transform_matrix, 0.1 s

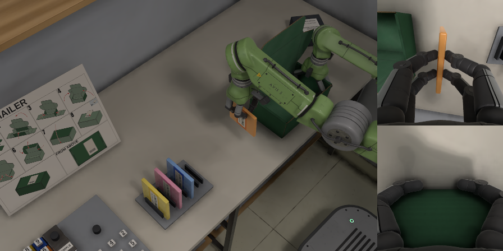R 529 -124 0, 1 1 -100, -100 -3 -1, 48, tips 19 -32 131, 18 32 131, -18 33 130, -18 -32 131. L 527 269 208, 1 -15 -99, -2 99 -15, 5, tips 18 12 146, 18 -10 147, -18 -11 146, -18 10 147. Base. Camera 23 961 1237, 44 -41 -80, -68 -73 0
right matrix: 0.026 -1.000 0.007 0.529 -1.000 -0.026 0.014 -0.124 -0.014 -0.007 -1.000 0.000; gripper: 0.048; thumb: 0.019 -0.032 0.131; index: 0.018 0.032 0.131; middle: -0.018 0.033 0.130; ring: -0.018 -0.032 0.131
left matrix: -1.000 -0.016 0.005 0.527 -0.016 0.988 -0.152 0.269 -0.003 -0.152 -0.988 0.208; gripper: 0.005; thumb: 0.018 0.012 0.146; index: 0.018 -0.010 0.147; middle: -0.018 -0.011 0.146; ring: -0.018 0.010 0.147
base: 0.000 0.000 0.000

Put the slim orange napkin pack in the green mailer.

right matrix: 0.021 -1.000 -0.002 0.526 -1.000 -0.021 0.002 -0.123 -0.002 0.002 -1.000 -0.013; index: 0.018 0.033 0.131; middle: -0.018 0.033 0.135; ring: -0.018 -0.039 0.135
left matrix: -1.000 -0.016 0.001 0.527 -0.016 0.975 -0.219 0.209 0.002 -0.219 -0.976 0.205; gripper: 0.000; thumb: 0.019 0.004 0.143; index: 0.018 0.004 0.141; middle: -0.018 0.001 0.141; ring: -0.018 -0.004 0.140
